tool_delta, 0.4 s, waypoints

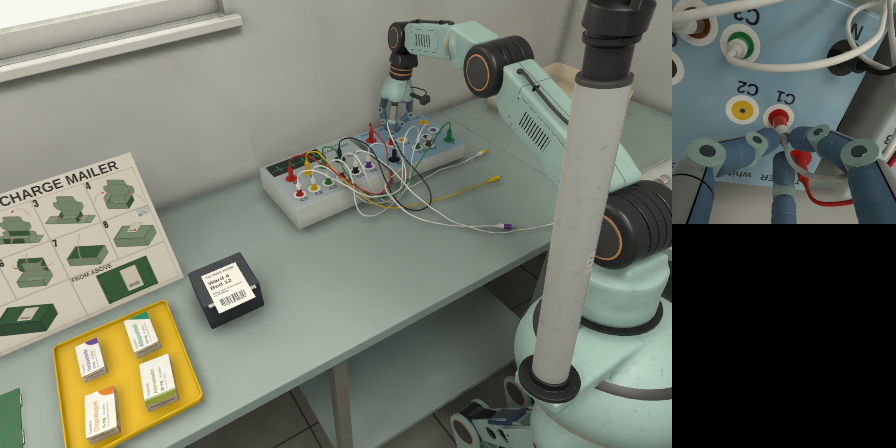R 121 680 1194, -13 99 -5, -95 -13 -27, 11, tips 0 -13 147, 12 7 147, -12 7 147. Base. Camera 785, -4 65 76, 100 6 0

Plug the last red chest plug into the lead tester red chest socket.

R500499504500500500489t500508500i493496500m507496500 B500500500
